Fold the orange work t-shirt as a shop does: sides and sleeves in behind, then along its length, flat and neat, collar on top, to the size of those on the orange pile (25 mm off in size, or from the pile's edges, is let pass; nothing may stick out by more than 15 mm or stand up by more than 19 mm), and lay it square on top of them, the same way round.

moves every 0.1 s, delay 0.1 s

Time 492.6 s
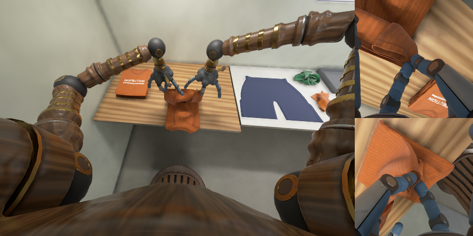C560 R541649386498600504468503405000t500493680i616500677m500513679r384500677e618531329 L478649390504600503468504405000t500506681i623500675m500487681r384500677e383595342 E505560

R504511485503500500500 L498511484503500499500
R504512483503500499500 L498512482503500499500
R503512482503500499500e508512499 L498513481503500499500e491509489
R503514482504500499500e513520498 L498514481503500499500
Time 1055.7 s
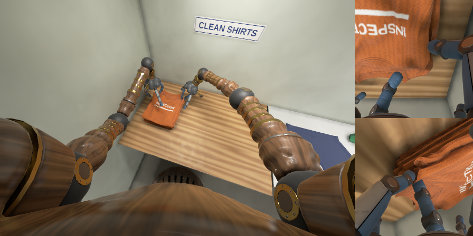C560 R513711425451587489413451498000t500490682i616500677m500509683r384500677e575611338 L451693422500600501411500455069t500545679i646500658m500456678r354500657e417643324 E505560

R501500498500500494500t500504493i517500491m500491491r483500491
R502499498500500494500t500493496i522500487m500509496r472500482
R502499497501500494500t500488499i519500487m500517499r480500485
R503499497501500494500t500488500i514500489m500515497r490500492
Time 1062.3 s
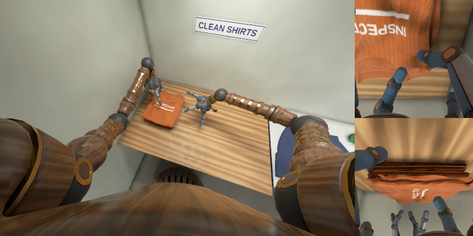C560 R530702387447583517422460452119t500431679i646500657m500569679r354500658e637614301 L451693422500600501411500455031t500520679i618500677m500469681r380500676e417643325 E505560

Li485500505m500508498r515500506
Li485500505r515500505
Li505500497r494500497
Li493500501r494500497
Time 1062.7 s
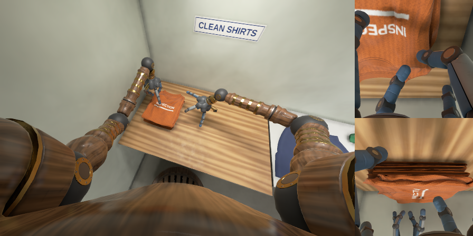C560 R530702387447583517422460452119t500431679i646500657m500569679r354500658e637614301 L451693422500600501411500455021t500520679i599500683m500479679r399500685e417643325 E505560

Li485500503m500501500r515500504
Li485500503r515500505
Li485500502r515500504
Li485500502r515500503
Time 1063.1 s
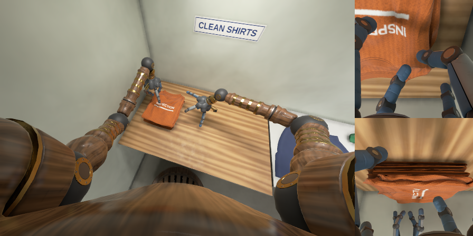C560 R530702387447583517422460452119t500431679i646500657m500569679r354500658e637614301 L451693422500600501411500455020t500520679i588500685m500480679r406500686e417643325 E505560

Li485500501r515500503
Li485500501r515500502
Li485500500r516500501
Li485500499r516500501
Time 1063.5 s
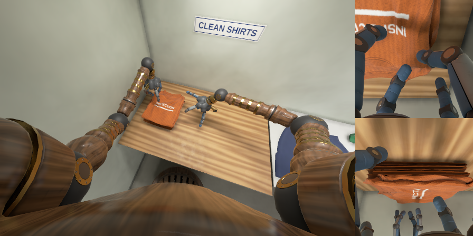C560 R530702387447583517422460452119t500431679i646500657m500569679r354500658e637614301 L451693422500600501411500455020t500520679i571500687m500480679r423500690e417643325 E505560

Li485500499r515500500
Li485500498r515500499
Li486500498r515500499
Li503500498r494500499
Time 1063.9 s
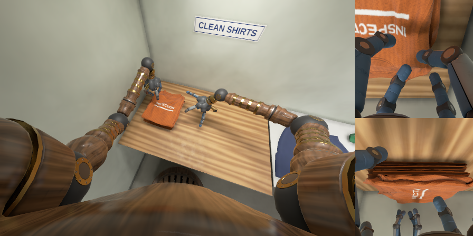C560 R530702387447583517422460452119t500431679i646500657m500569679r354500658e637614301 L451693422500600501411500455020t500519679i552500686m500480679r442500690e417643325 E505560

Lt500498499i489500498r515500497
Lt500499499i490500499
Lt500501500i491500499
Li490500499r515500496
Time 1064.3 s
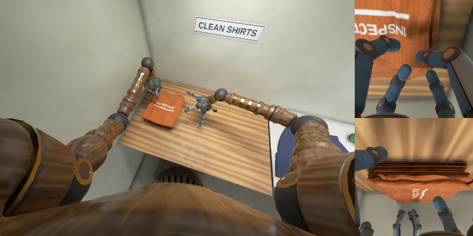C560 R530702387447583517422460452119t500431679i646500657m500569679r354500658e637614301 L451693422500600501411500455019t500518678i541500684m500480679r456500688e417643325 E505560

Lt500501501i490500498r515500496
Li490500498r514500495
Li490500497r510500496
Li490500497r506500497
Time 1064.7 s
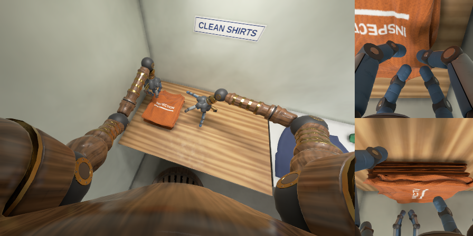C560 R530702387447583517422460452119t500431679i646500657m500569679r354500658e637614301 L451693422500600501411500455020t500520679i530500682m500480679r473500683e417643325 E505560

Li492500498r504500497
hold
hold
L497505506
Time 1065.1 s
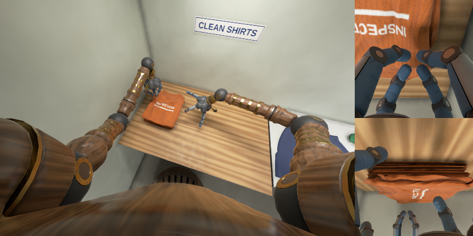C560 R530702387447583517422460452119t500431679i646500657m500569679r354500658e637614301 L451693422500600501411500455020t500520679i521500679m500480679r480500679e417643325 E505560

L495511514
L495513517
L496512516
L496512515
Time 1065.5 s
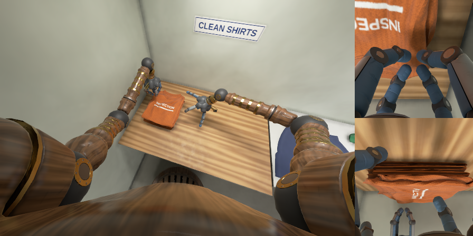C560 R530702387447583517422460452119t500431679i646500657m500569679r354500658e637614301 L450697427500600500411500455020t500520679i520500679m500480679r480500679e418640328 E505560

L495512514
L498514508
L500515502
L500515499
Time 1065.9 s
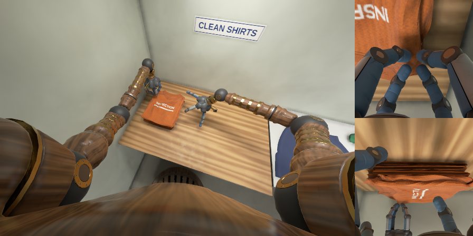C560 R530702387447583517422460452119t500431679i646500657m500569679r354500658e637614301 L449703433500600500411500455020t500520679i520500679m500480679r480500679e420636332 E505560

L501514498
L501512498
L501510498
L500507498
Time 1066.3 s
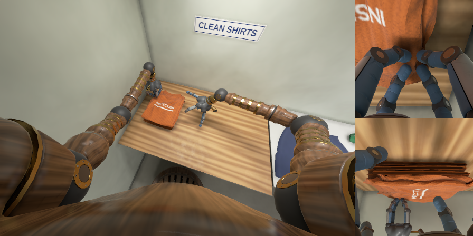C560 R530702387447583517422460452119t500431679i646500657m500569679r354500658e637614301 L449710433500600500411500455020t500520679i519500679m500480679r480500679e421637332 E505560

L500505498
hold
hold
hold
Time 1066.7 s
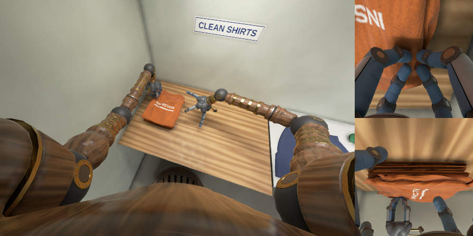C560 R530702387447583517422460452119t500431679i646500657m500569679r354500658e636614302 L449712434500600501411500455019t500520679i518500678m500481679r480500679e422638332 E505560

L499494499
L499485498
L500480498
L500479497
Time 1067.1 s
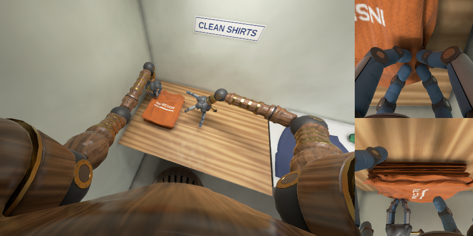C560 R530702387447583517422460452119t500431679i646500657m500569679r354500658e636614301 L449708433500600501411500455019t500520679i519500679m500481679r480500679e421638331 E505560

L497483493
L495489487e492502496
L494494485
L494496485
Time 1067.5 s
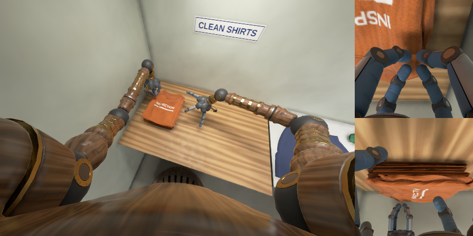C560 R530702387447583517422460451119t500431679i646500657m500569679r354500658e636614301 L448702430500600501411500455019t500520679i519500679m500481679r480500679e418639329 E505560

L495500485
L495504485
L497509491
L500514496
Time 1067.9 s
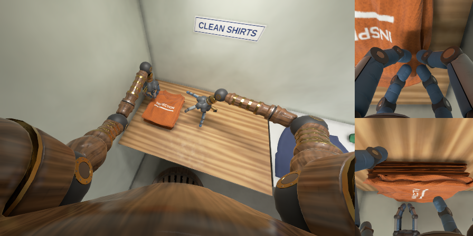C560 R530702387447583517422460452119t500431679i646500657m500569679r354500658e637614301 L446703424500600501411500455019t500520679i519500679m500481679r480500679e416644324 E505560

L501515499
L501514499
L501512498
L501509498
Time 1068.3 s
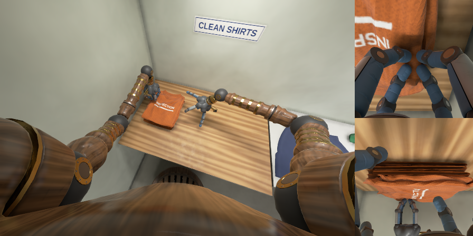C560 R530702387447583517422460452119t500431679i646500657m500569679r354500658e636614301 L446710424500600500411500455019t500520679i519500679m500481679r480500679e417645323 E505560

L500507498
L500506499
hold
hold
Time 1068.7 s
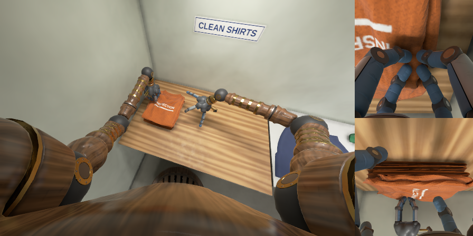C560 R530702387447583517422460451119t500431679i646500657m500569679r354500658e636614302 L446712424500600501411500455019t500520679i518501678m500481678r480500679e417645323 E505560

hold
L500495498
L500486498
L499481499
L499479498
